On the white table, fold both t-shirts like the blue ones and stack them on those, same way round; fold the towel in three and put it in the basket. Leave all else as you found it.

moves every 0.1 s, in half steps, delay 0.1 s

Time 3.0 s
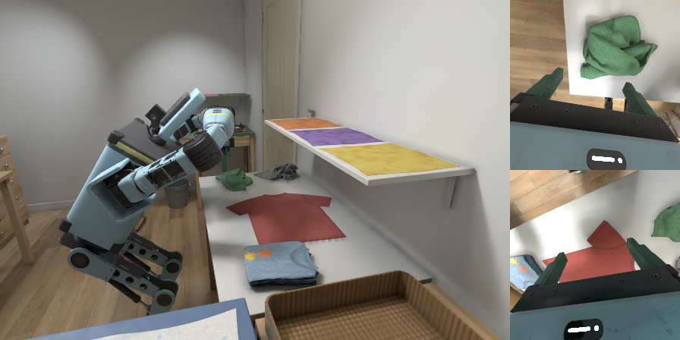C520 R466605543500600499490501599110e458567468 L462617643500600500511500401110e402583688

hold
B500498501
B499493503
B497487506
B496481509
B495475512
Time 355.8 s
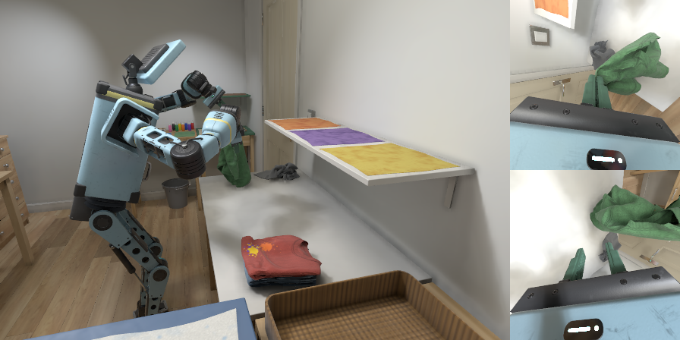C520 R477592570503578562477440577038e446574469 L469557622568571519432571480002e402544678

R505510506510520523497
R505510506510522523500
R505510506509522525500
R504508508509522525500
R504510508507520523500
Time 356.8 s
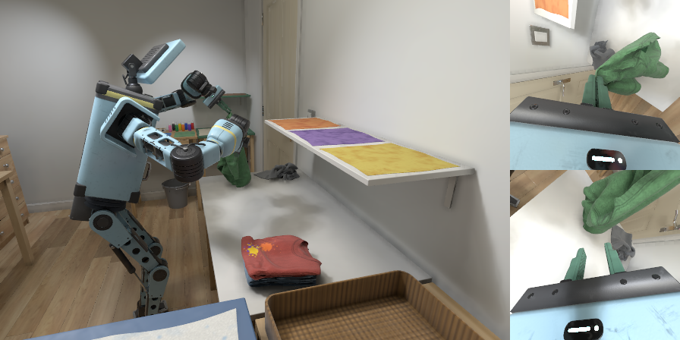C520 R479598574491569572537435567035e446577470 L469557622568571519432571480002e402544678

R505508509501514528500
R505508509502514530500
R505510509502514530500
R504508511501514528500
R505508514502514527497
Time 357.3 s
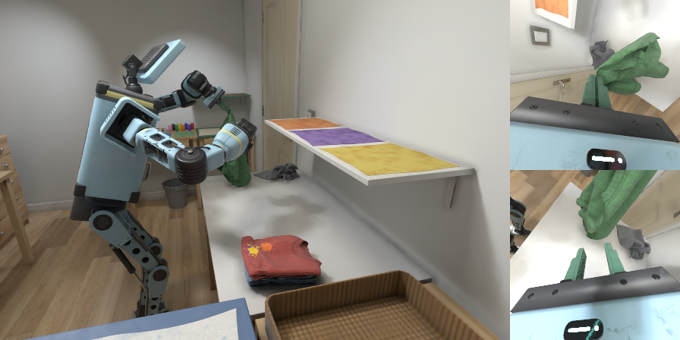C520 R481600577482564574562449559035e448580473 L469557622568571519432571480002e402544678

R505508514502514527500
R503510512502514527500
R502510514500514526500
R501512516500512526500
R501512516500512526500
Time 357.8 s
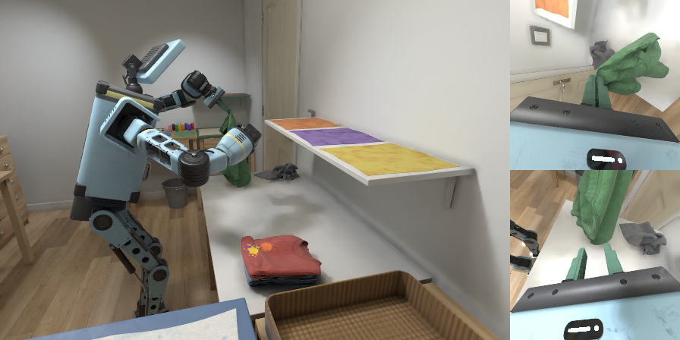C520 R482603581476558578580467549032e449584477 L469557622568571519432571480002e402544678

R501512516502512524500
R497512518502512524500
R494514521500510523500
R492516527501508521500
R488518531501506521500
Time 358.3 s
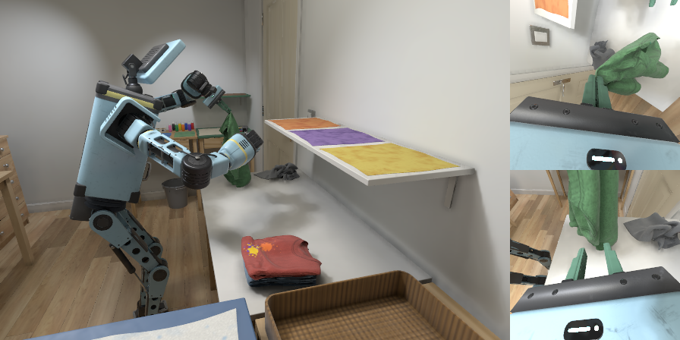C520 R481606586472552581591487540032e450587480 L469557622568571519432571480002e402544678

R487520533500506520500
R487518533499506517500
R491510521500504510500
hold
hold
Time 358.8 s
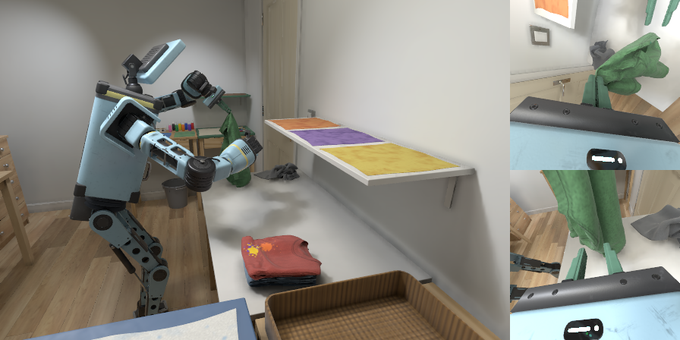C520 R478611593468547582593500536032e451591484 L469557622568571519432571480002e402544678

hold
hold
R498504506
R496508512
R495510516
R495510516
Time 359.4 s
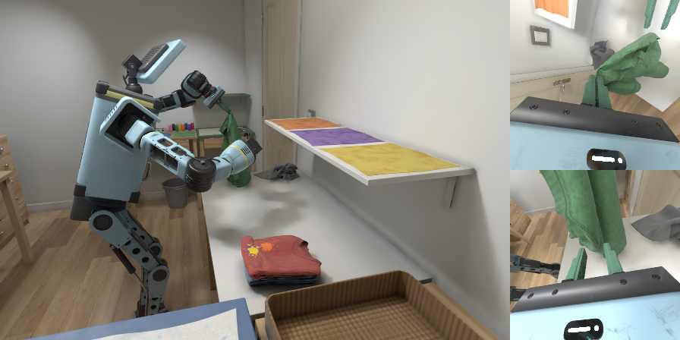C520 R477612595468547582593500536032e452592486 L469557622568571519432571480002e402544678

R494510518
R494512518
R494512521502500501500
R494512521
R494510518
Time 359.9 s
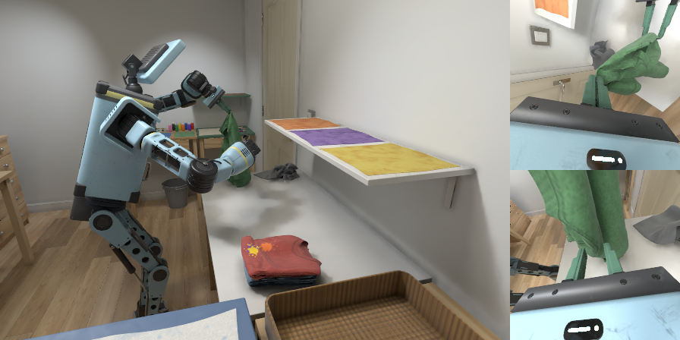C520 R475615600468547583593500536032e452594489 L469557622568571519432571480002e402544678

R494510518
R495510516
R496508512
R497504508
hold
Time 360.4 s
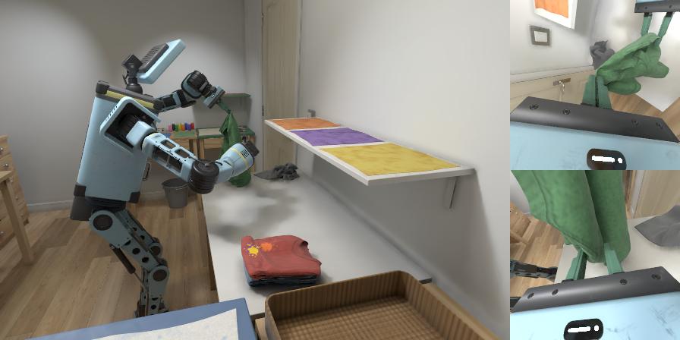C520 R474617604468547583593500536032e453596492 L469557622568571519432571480002e402544678

hold
hold
R500500500500500500492
hold
hold
hold
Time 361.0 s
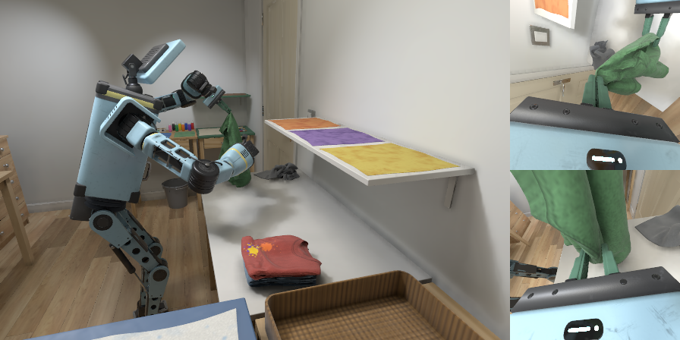C520 R474617604468547583593500536024e453596492 L469557622568571519432571480002e402544678

R500500500500500500492
hold
hold
hold
R500500500500500500493
hold
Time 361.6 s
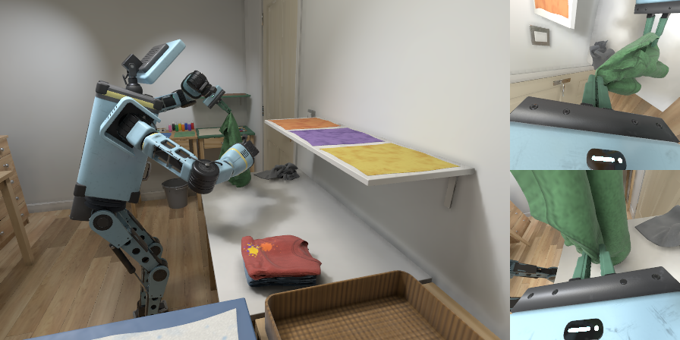C520 R474617604468547583593500536008e453596492 L469557622568571519432571480002e402544678

hold
hold
R500500500500500500495
hold
hold
hold
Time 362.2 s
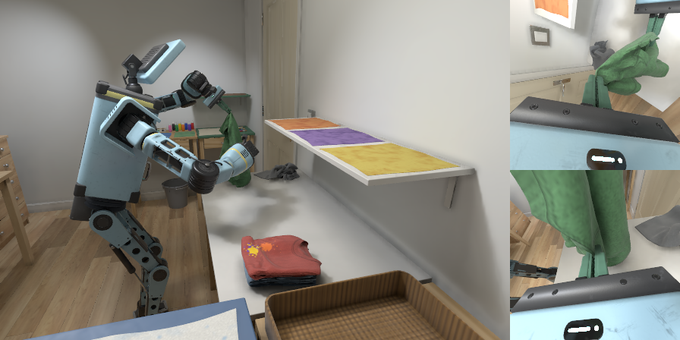C520 R474617604468547583593500536003e453596492 L469557622568571519432571480002e402544678

hold
R500500500500500500490
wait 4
R503484487495502494500 L498494503499498502500
R506468472493502487500e503464470 L495486509496496502500
R507462465491504485500 L494482511495496504500
